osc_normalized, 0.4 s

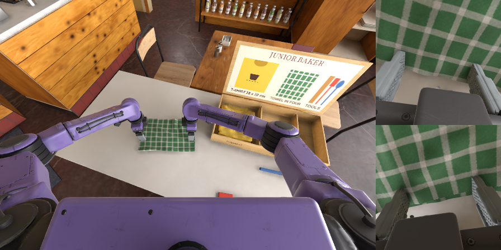R 488 -16 15, 0 0 -100, 100 0 0, 90. L 488 247 15, 0 0 -100, -99 -13 0, 90. Base. Head 0 60. Camera 115 0 730, 50 0 -87, 0 -100 0

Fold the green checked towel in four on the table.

[-0.002, -0.003, 0.095, 0.003, 0.000, -0.020, -0.92, 0.000, -0.009, 0.089, 0.000, 0.001, 0.007, -0.91, 0.000, 0.000, 0.000, 0.000, 0.000]
